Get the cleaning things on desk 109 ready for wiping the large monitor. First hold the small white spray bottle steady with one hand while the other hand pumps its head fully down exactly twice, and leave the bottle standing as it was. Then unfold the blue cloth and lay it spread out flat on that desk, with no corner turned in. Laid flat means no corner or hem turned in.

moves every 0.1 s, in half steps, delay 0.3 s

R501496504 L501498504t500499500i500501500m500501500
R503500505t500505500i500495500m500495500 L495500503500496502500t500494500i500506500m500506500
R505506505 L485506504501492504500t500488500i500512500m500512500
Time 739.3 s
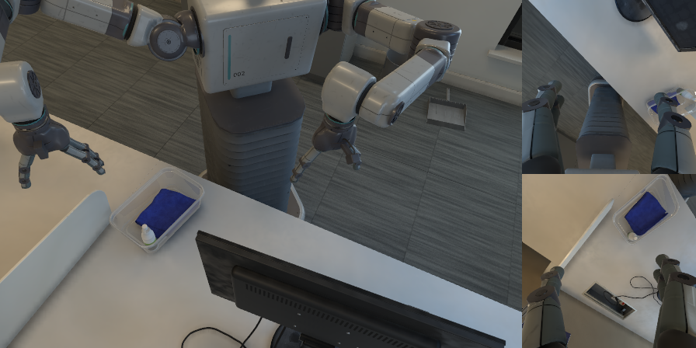C553 R405671379500600500594500533126t500425646i512574647m488574647e373614468 L546675390500600500406500467126t500575645i512426647m488426647e610637456

R509516508498502498500 L469516505503486509500t500488500i500512500m500512500
R513528508499504496500t500504500i500496500m500496500 L453526504504478513500t500490500i500511500m500511500
R514534511501504496500i500496500m500496500 L442532506505472517500t500493500i500511500m500511500
R516536511501504496500t500503500i500496500m500496500 L438536506507470517500t500495500i500511500m500511500
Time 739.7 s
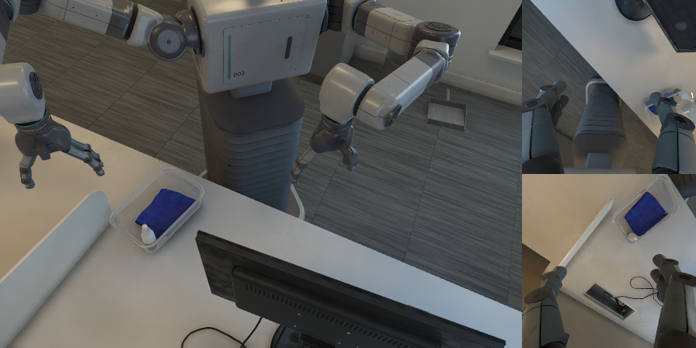C553 R406673380501600500594499533122t500430646i512569647m488569647e373615469 L542677390497600501408498461110t500564646i512437647m488437647e609639455

R518536511499504496500t500503500i500496500m500496500 L436538507507468517500t500495500i500511500m500511500
R518538511499504494500i500496500m500496500 L436538507507468519500t500494500i500511500m500511500
R518538511499504494500t500503500i500496500m500496500 L436538507505468519500t500493500i500511500m500511500
R518538511501504496500t500503500i500496500m500496500 L436536507505468519500t500492500i500512500m500512500
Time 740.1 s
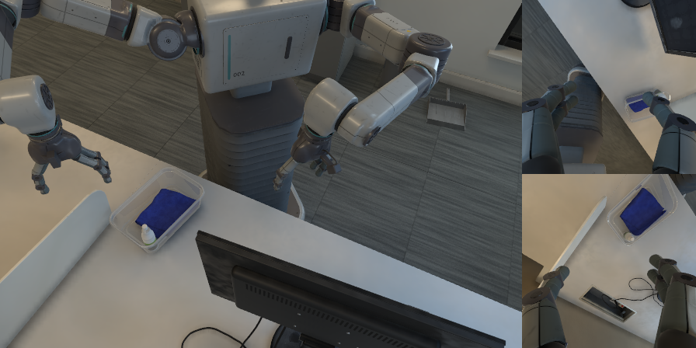C553 R408680381504600500595497530114t500433646i512564647m488564647e372617469 L530685390486599504418490444092t500557646i512448647m488448647e606644452

R516536511501504496500t500503500i500496500m500496500 L436536507507470519500t500491500i500512500m500512500
R516538511499504496500t500503500i500496500m500496500 L436538507507470519500t500491500i500512500m500512500
R516538511499504496500t500503500i500496500m500496500 L434538507505468517500t500491500i500505500m500505500
R518536513499504494500t500503500i500496500m500496500 L436536507505468517500t500491500i500505500m500505500
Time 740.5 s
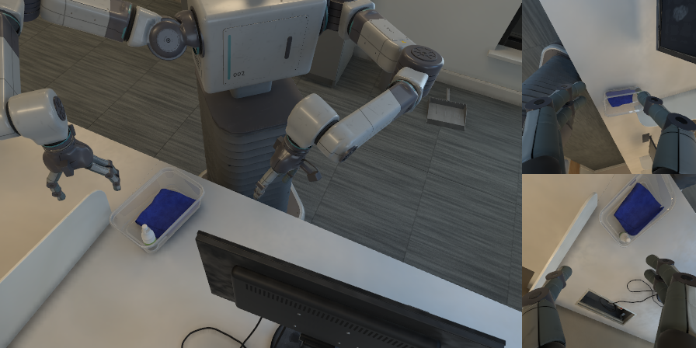C553 R413691383508600500596493527104t500438646i512559647m488559647e370620469 L513694392469595503438483423067t500548646i512463647m488463647e603654449

R518538513499504494500t500503500i500496500m500496500 L434538509507468519500t500489500
R518540511501504496500t500503500i500496500m500496500 L436538507507468519500t500499499i500503499m500503499
R517538509501504496500t500504500i500496500m500496500 L436538507505470519500t500495499i500505499m500505499
R516538511499504496500i500496500m500496500 L434538507505468519500t500495500i500500499m500500499
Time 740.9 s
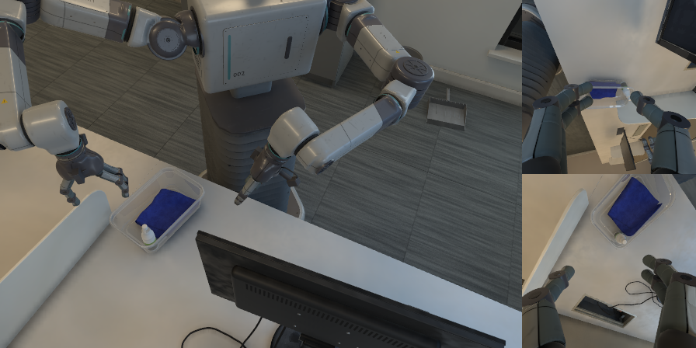C553 R416699384511599499596489524097t500441646i512555647m488555647e370621469 L500702392458591499458480411051t500538646i512470647m488470647e600659448

R516536511499504496500t500504500i500496500m500496500 L436536507505468519500t500495500i500502500m500502500
R516536511499504494500t500504500i500496500m500496500 L436536509505470517500t500492498i500504499m500504499
R518538511i500496500m500496500 L436538509507470517500t500499500i500498501m500498501
R518536511499504496500t500504500i500496500m500496500 L436536507507468519500
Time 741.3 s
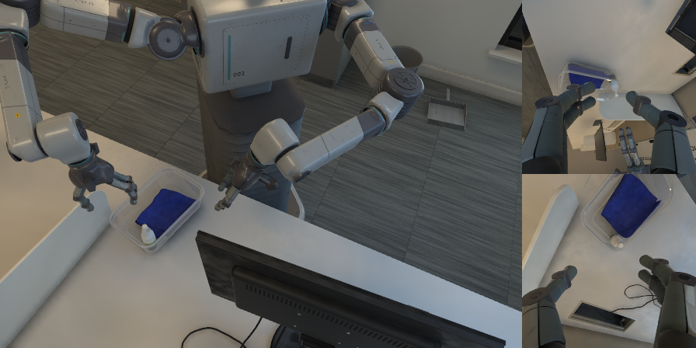C553 R420709386515599499597486521087t500445646i512550647m488550647e369623467 L483712393446583491487481403041t500531646i512473646m488473646e595669447

R516536511501504496500t500504500i500496500m500496500 L436538507505468519500
R516534511501504496500t500504500i500495500m500495500 L434538509505468517500
R513528508499502496500t500504500i500495500m500495500 L436536509505470517500
R509518508499502496500t500504500i500495500m500495500 L434536509507468519500
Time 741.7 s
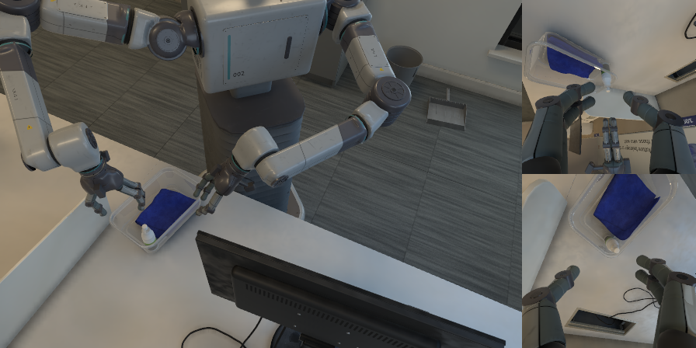C553 R424718388518598498597482518079t500450646i512545647m488545647e368626465 L468721394438576481513486402041t500530645i512471647m488471647e589676447

R505508505i500495500m500495500 L438536508507468517500
Rt500503500i500495500m500495500 L438534508505470517500
Rt500503500i500495500m500495500 L450528508504476513500e456514499
Rt500504500i500495500m500495500 L466518506502482511500e465510500
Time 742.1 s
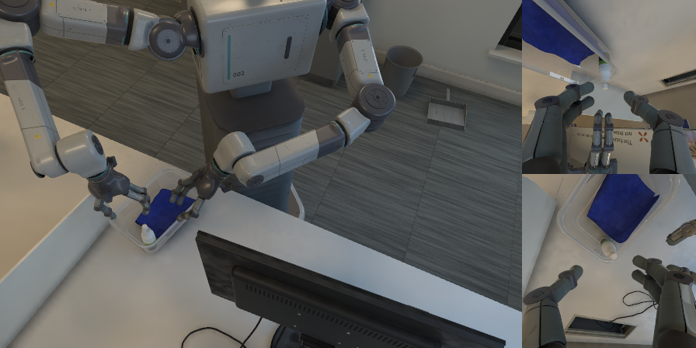C553 R426723389521598498597480517069t500454646i512540647m488540647e368628464 L453729395434569470537494407042t500530646i512471647m488471647e580680446

Rt500504500i500495500m500495500 L483508503501490506500e480506501
Rt500504500i500495500m500495500
Rt500505500i500494500m500494500
Rt500505500i500494500m500494500
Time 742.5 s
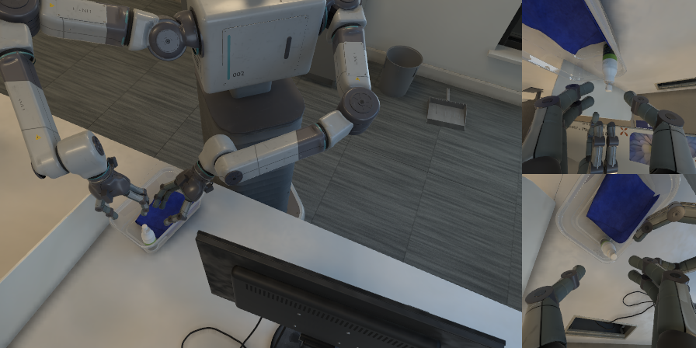C553 R426723389521598498596480517061t500457646i512535647m488535647e368628464 L445734396433565462549499413042t500530646i512471647m488471647e574682446

Rt500505500i500494500m500494500
Rt500505500i500494500m500494500
Rt500506500i500494500m500494500
R501494504t500506500i500494500m500494500 L503494505
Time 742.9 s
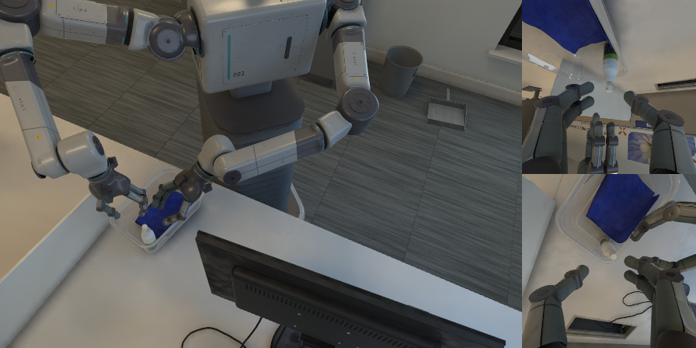C553 R426723389521598498597480517049t500463646i512529647m488529647e368628464 L445734395433564462549500413042t500530646i512471647m488471647e573683446

R501492506t500506500i500494500m500494500
R501494504t500506500i500494500m500494500 L501496504
Rt500506500i500494500m500494500
Rt500506500i500494500m500494500
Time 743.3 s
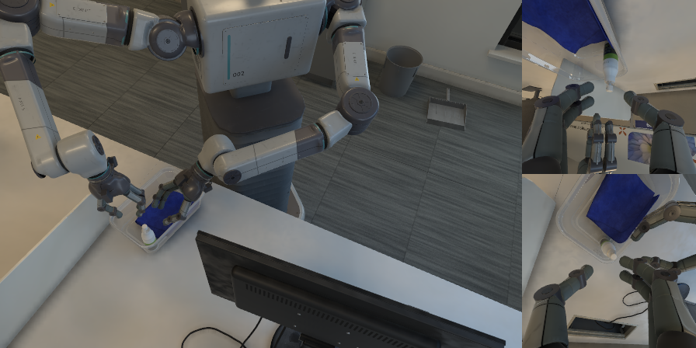C553 R426723389521598498597480517035t500469646i512522647m488522647e368628464 L445734396433564462549500413042t500530646i512471647m488471647e573682446

Rt500506500i500494500m500494500
Rt500507500i500494500m500494500
Rt500507499i500494499m500494499
Rt500507499i500494499m500494499
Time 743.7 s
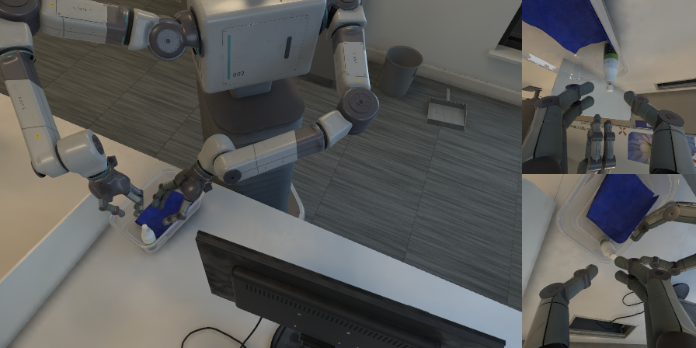C553 R426723389521598498597480517022t500477646i512515647m488515647e368627464 L445734396434564462549500413042t500530646i512471647m488471647e573682446

Rt500506500i500494500m500494500
Rt500505500i500495500m500495500
Rt500505500
R504498503t500505500 L500498502
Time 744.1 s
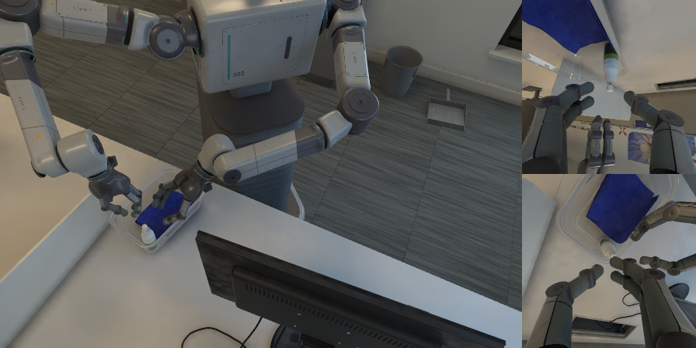C553 R426722389521598498597480517005t500485645i512508646m488508646e368627464 L445734396433564462549500413042t500530646i512471647m488471647e573682446

R506502503t500505500 L496502499
R510506502t500505500 L489510496
R516512501t500503499i500497499m500497499 L479518490
R520518499t500506497i500494498m500494498 L474524487
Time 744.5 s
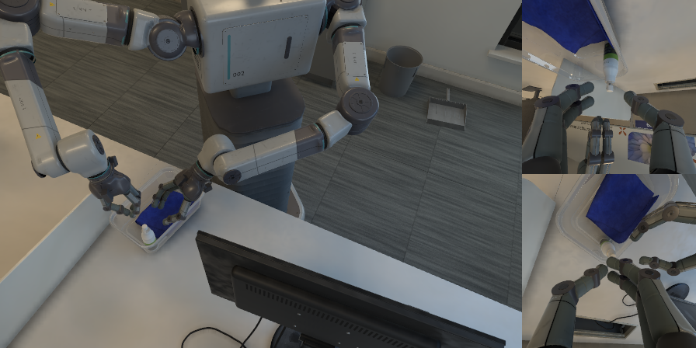C553 R426723389521598498597480517000t500491646i512504647m488504647e368628464 L445735396433564462549500413042t500530646i512471647m488471647e572683446

R522518500t500509495i500492496m500492496 L472526487
R518514501t500507496i500494497m500494497 L472526487
R516510503t500501500i500499500m500499500 L474526487
R510504504 L479520490
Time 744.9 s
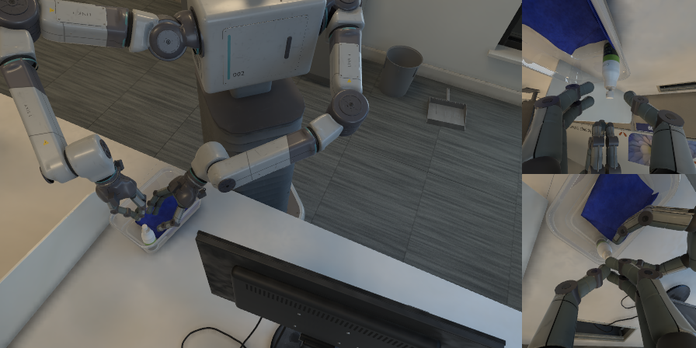C553 R429727389521598498597480517000t500494645i512503646m488503646e368630461 L440739393434565462549500413042t500530646i512471647m488471647e567685447

Rt500501500 L485514493
R502496502 L492506497
Rt500501499i500499499m500499499 L498502500
hold
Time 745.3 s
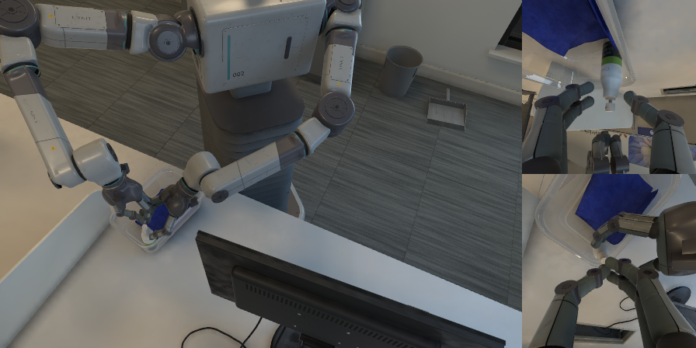C553 R432729389521598498597480517000t500494645i512503646m488503646e368633459 L434745390433564462549500413042t500530646i512471647m488471647e558689449

hold
Rt500502499
Lt500495500i500506500m500506500
R502498502
R502502502 Lt500495500i500506500m500506500
R502504502 Lt500495500i500506500m500506500
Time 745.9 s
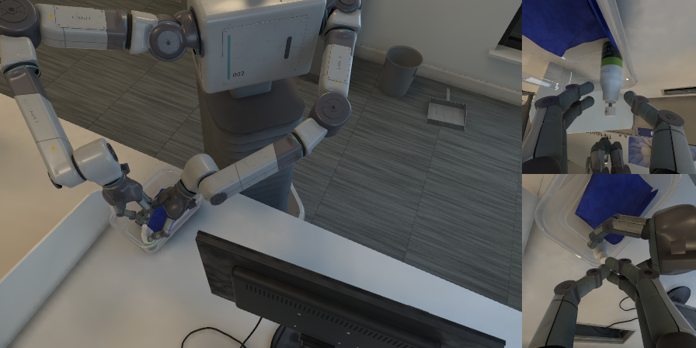C553 R432729389521598498597480517000t500493645i512503646m488503646e368633459 L433746389433564462549500413042t500530646i512471647m488471647e557689449

R500506502 Lt500495500i500506500m500506500
R500506502 Lt500495500i500506500m500506500
R502506502 Lt500495500i500506500m500506500
R501508504 Lt500495500i500506500m500506500
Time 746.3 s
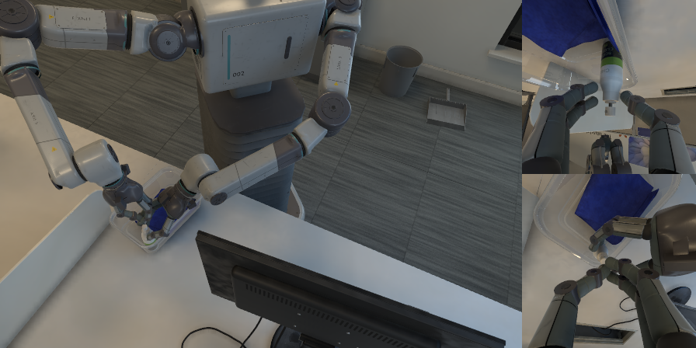C553 R432730389521598498596480517000t500493645i512503646m488503646e368634459 L433746389433564462549500413030t500524646i512477647m488477647e557689449

R501508504 Lt500500499i500501500m500506500
R502506502 Lt500497499i500503499m500502499
R502504502 Lt500492497i500506497m500504498
R502502502 Lt500487496i500509497m500506497
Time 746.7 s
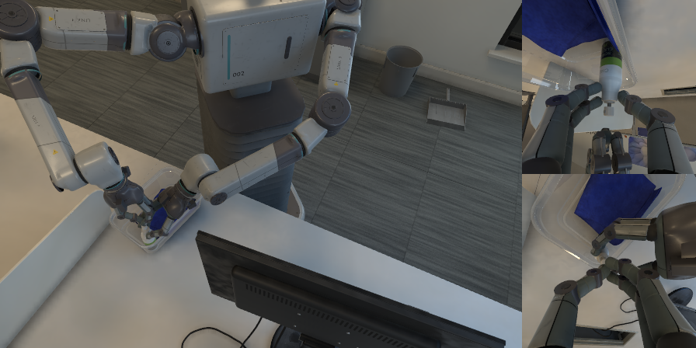C553 R432732389521598498597480517000t500493645i512503646m488503646e368635458 L433746389433564462549500413020t500520646i512482648m488484647e557689449

Lt500487496i500510497m500508497
hold
Li500510497
L502496502
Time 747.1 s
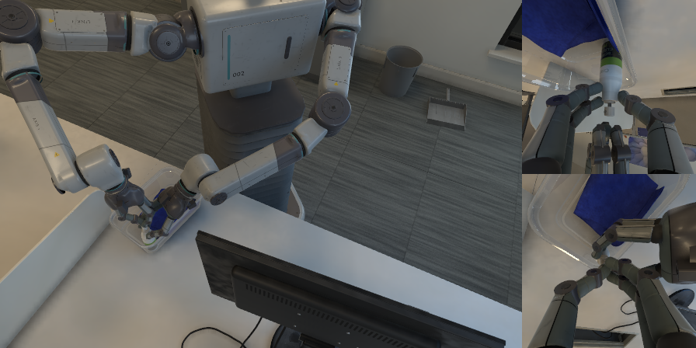C553 R432734389521598498597480517000t500493645i512503646m488503646e368636457 L433746389433564462549500413018t500519646i512483647m488485647e557689449

hold
R500500502
R500504502
R501512504
R501518504
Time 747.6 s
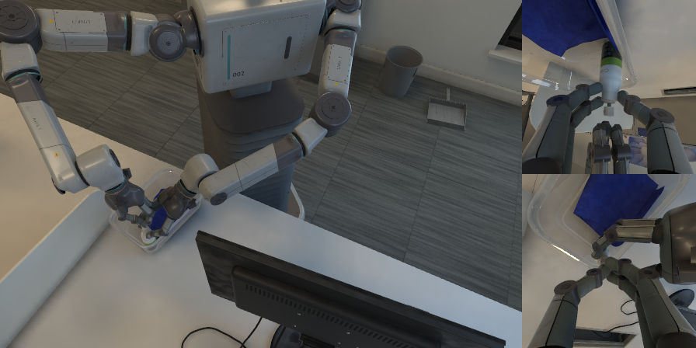C553 R432734389521598498597480517000t500493645i512503646m488503646e368636457 L434746389433564462549500413017t500519646i512483647m488485647e557689449

R502522502
R501528504t500504499i500496499m500496499
R501530504t500507497i500493497m500493497
R503530505t500506498i500492497m500492497
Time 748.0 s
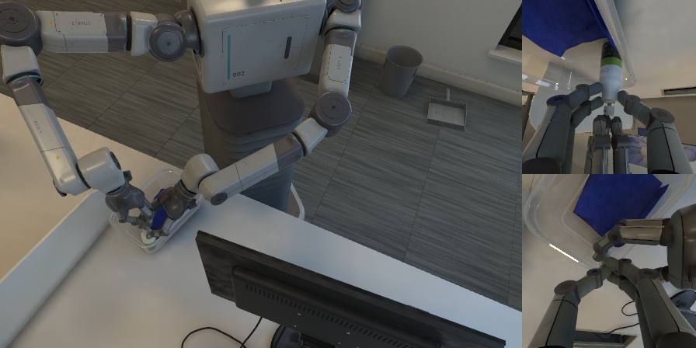C553 R432737389521598497597480517000t500495644i512503646m488503646e367638456 L434746389434564462549500413017t500519646i512484647m488486647e557689449

R503532507
hold
R501526506
hold
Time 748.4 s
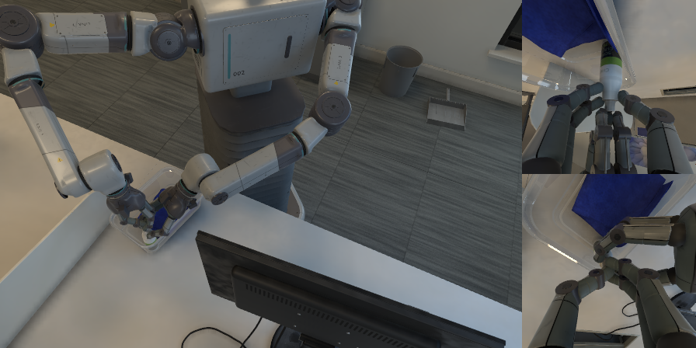C553 R432739388521598497597480517000t500502640i512503646m488503646e367639455 L434746389434565462549500413017t500520646i512484647m488486647e557689449

hold
Ri500493497
R501520508
R501512508
R501498508
R501482508e497502508
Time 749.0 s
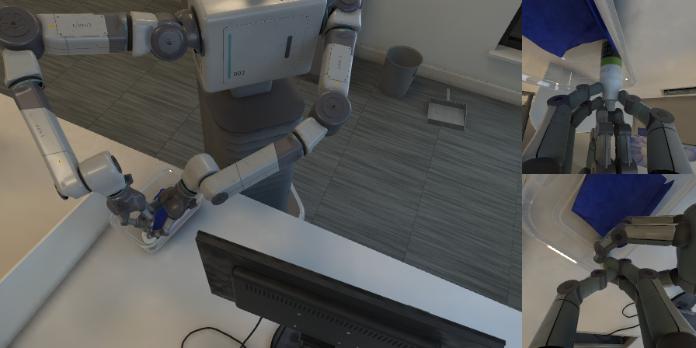C553 R432739388521598497596479517000t500503639i512503646m488503646e367640455 L434746389434565462549500413017t500520646i512484647m488486647e557689449

R499472506e499496508
R501472504
R503478505t500501500m500494497 Lt500491496i500505498m500504498
R504494503i500494497
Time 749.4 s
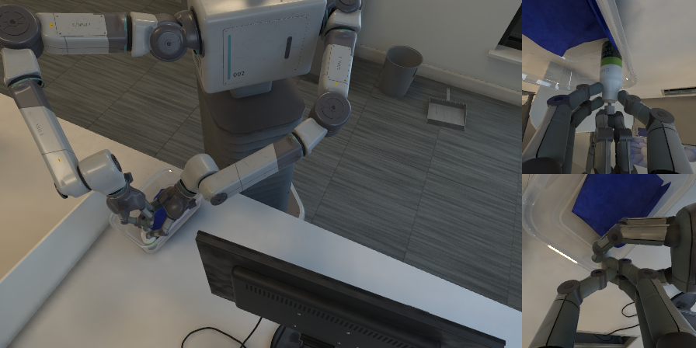C553 R432737389521598498596480517000t500501641i512503646m488502646e367638457 L433746389433564462549500413017t500519646i512484647m488486647e557689449

R500508502
R500520502t500501500 Lt500492497i500507498m500506498
R502526502
R502528502t500502499i500492496m500492496
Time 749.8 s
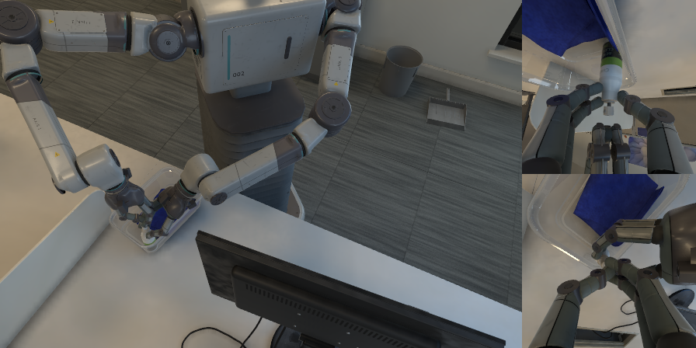C553 R432735389521598498597480517000t500500641i512502646m488502646e367637457 L434746389433564462549500413018t500519645i512483647m488485647e557689449

R501528504t500501500i500493497m500493497
R499528504
R497526506
Rt500497502 Lt500490497m500506498
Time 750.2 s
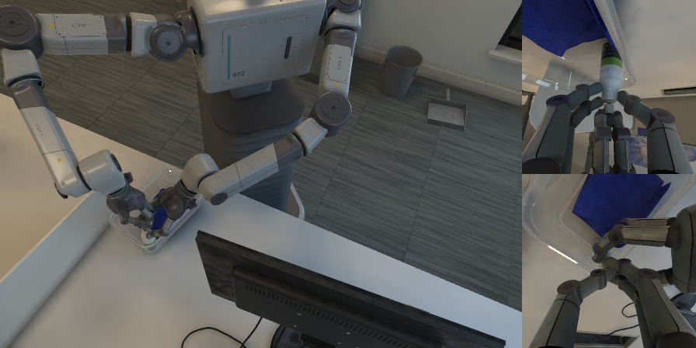C553 R432739388521598497596479517000t500502640i512502646m488502646e367640456 L434746389434564462549500413018t500519645i512484647m488485646e557689449

Rt500497503 Lt500488496i500506498m500507498
Rt500499502m500493497 Li500506497m500508497
Rt500502500 Lt500492497i500505498m500507498
Rt500501500i500494497 Lt500501502i500498502m500498501
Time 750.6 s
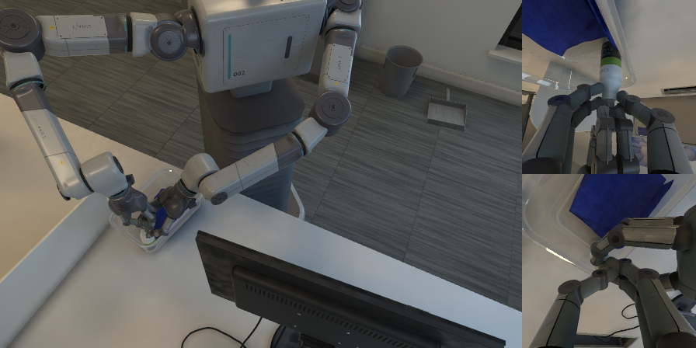C553 R433740389521598497596479517000t500503639i512503646m488503646e367641455 L434746389433564462549500413014t500517645i512487646m488486646e557689449

Rt500500501i500495497m500496498 Lt500499502i500499503
Ri500494497 Lt500497501i500500503
Lt500494500i500503501
Rt500497502i500497499m500499500 L500494502500500500500t500493499i500505500
